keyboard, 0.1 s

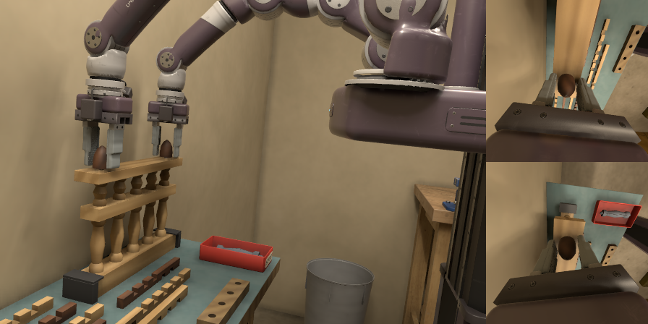R -185 122 1030, 0 100 0, 100 0 0, 41. L -260 120 777, 1 100 0, 94 -1 -34, 41. Base. Camera 382, 1 13 99, 100 -9 0

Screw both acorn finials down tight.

R> q9 x40 L> q9 x40
